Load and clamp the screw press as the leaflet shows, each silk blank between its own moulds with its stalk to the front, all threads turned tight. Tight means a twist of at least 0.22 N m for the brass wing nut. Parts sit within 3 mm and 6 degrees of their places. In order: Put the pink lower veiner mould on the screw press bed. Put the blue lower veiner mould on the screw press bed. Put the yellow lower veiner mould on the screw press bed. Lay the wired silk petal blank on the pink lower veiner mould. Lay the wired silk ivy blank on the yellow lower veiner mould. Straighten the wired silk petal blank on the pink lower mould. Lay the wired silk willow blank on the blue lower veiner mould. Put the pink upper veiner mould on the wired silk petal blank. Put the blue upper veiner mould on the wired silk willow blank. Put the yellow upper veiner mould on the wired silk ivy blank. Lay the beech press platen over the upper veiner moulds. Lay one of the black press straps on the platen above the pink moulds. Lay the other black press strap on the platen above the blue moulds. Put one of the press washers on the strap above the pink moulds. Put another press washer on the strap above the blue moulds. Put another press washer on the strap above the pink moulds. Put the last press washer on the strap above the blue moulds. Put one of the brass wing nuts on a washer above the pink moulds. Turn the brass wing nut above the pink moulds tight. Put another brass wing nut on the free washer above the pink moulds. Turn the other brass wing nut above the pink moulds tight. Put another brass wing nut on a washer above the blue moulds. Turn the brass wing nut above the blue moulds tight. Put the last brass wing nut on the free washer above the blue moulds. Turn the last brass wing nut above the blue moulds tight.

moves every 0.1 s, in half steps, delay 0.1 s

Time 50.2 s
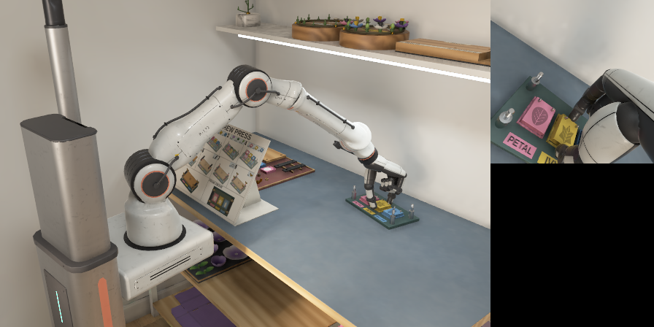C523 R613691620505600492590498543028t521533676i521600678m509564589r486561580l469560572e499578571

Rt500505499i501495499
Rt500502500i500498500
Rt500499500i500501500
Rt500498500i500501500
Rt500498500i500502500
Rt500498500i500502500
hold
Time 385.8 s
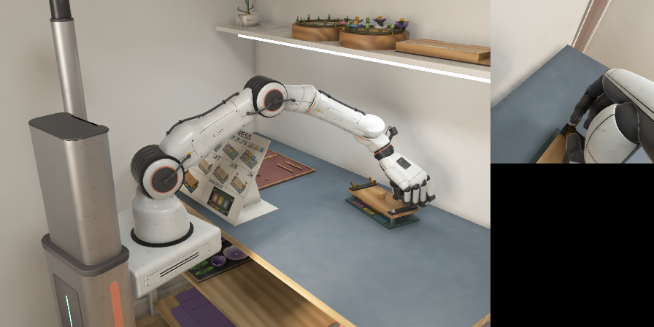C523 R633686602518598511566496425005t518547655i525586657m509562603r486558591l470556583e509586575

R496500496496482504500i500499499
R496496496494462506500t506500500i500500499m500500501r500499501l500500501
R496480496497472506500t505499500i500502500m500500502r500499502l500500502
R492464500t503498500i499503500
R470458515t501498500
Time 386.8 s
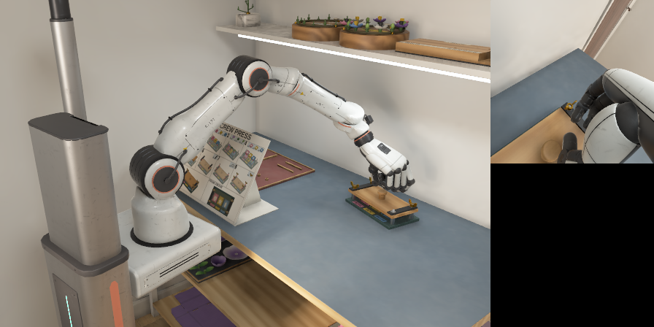C523 R612677615513599509575496434009t524545655i525588657m509562605r486557593l470556585e497571577

R410500556497508506500
R410498556496508504500
R410498556496508504500
R410500556498508504500
R410502556497508506500
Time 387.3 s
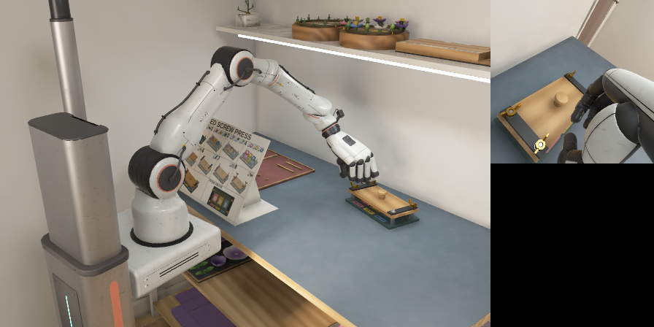C523 R588677630512599506570496429009t524545655i525588657m509562605r486557593l470556585e486566585

R411498557497508506500
R411498557497510506500
R411500555497510506500
R410500556498508507500
R412498556498508507500
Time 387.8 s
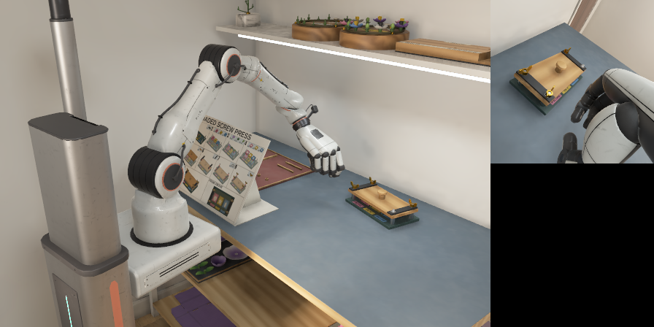C523 R563677646510599503564496423009t524545655i525588657m509562605r486557593l470556585e477567593

R412500556497510506500
R411502555498510504500
R411500555498508504500
R411498555497508506500
R410500556498508507500
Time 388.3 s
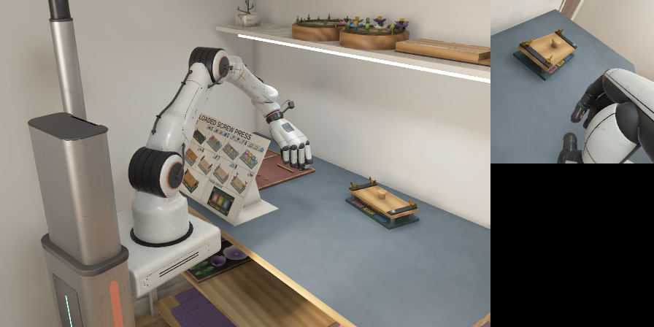C523 R542677659508600500557496418009t524545655i525588657m509562605r486557593l470556585e471569600

R411500557500508506500
R411500555500508506500
R412500553500508506500
R410502556498508504500
R414506555498506504500
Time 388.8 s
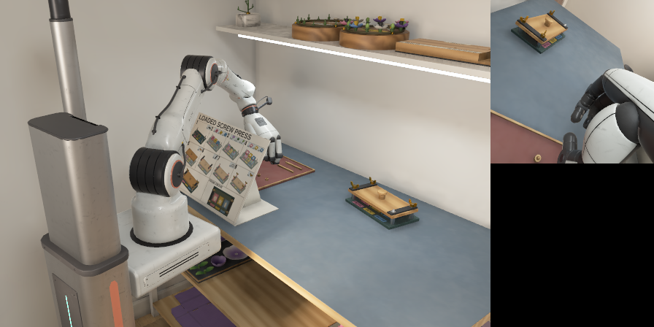C523 R515677677504600498550496413009t524545655i525588657m509562605r486557593l470556585e461579612

R418522550500506506500
R430538542500506506500
R453554529501504504500
R473558515
R489548505503502503500
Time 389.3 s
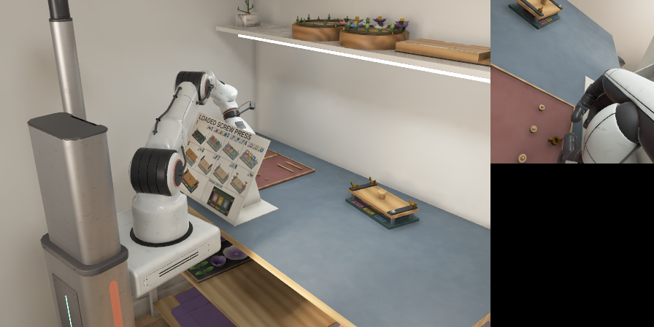C523 R499686687502600497546496411009t524545655i525588657m509562605r486557593l470556585e456591619

R496532501
R500514500
R500504497
R500498497
hold
